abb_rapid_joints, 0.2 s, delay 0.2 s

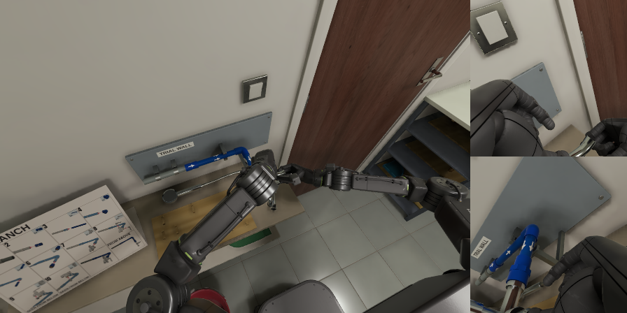R joints 52 46 -72 108 30 -9 134, 532 -5 170, 0 100 -1, 97 -1 -26, 16, tips 12 19 104, 13 59 105, 5 37 62, -8 34 56, -18 33 50. L joints 83 46 -68 118 66 -63 64, 515 43 284, 5 -43 -90, -94 28 -18, 15, tips 12 -20 105, 13 -59 105, 5 -36 62, -8 -33 55, -18 -33 50. Torso joints 688. Base. Camera 229 274 826, 55 -21 -81, -38 -93 -2
T_ROB_R: MoveAbsJ [51.9,46.3,-72.0,108.3,30.2,-8.6,134.0], vmax, fine, tool0;
T_ROB_R: g_MoveTo 16.3;
T_ROB_R: Set_thumb [12.0,19.1,104.1];
T_ROB_R: Set_index [12.6,59.0,105.1];
T_ROB_R: Set_middle [5.5,37.1,62.0];
T_ROB_R: Set_ring [-8.3,33.8,55.6];
T_ROB_R: Set_little [-18.1,33.0,49.8];
T_ROB_L: MoveAbsJ [83.4,46.0,-67.9,118.2,66.0,-62.6,64.2], vmax, fine, tool0;
T_ROB_L: g_MoveTo 15.4;
T_ROB_L: Set_thumb [12.3,-19.6,104.8];
T_ROB_L: Set_index [13.0,-58.6,105.5];
T_ROB_L: Set_middle [5.4,-36.5,62.3];
T_ROB_L: Set_ring [-8.5,-33.4,55.5];
T_ROB_L: Set_little [-18.1,-32.6,49.9];
Set_torso [688.0];
Set_base [0.0,0.0,0.0];

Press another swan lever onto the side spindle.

T_ROB_R: MoveAbsJ [49.5,42.4,-69.6,108.0,28.2,-12.0,133.5], vmax, fine, tool0;
T_ROB_R: g_MoveTo 4.7;
T_ROB_R: Set_thumb [12.3,20.3,104.1];
T_ROB_R: Set_index [12.6,58.3,105.0];
T_ROB_R: Set_middle [5.4,37.2,61.6];
T_ROB_R: Set_ring [-8.4,34.2,55.3];
T_ROB_R: Set_little [-17.9,33.0,49.8];
T_ROB_L: MoveAbsJ [83.2,46.4,-67.8,118.1,66.3,-62.2,63.8], vmax, fine, tool0;
T_ROB_L: g_MoveTo 15.3;
T_ROB_L: Set_thumb [12.2,-19.3,104.9];
T_ROB_L: Set_index [13.0,-58.3,105.4];
T_ROB_L: Set_middle [5.3,-36.5,62.0];
T_ROB_L: Set_ring [-8.5,-33.9,55.1];
T_ROB_L: Set_little [-17.8,-33.1,49.6];
Set_base [0.0,-0.1,0.0];
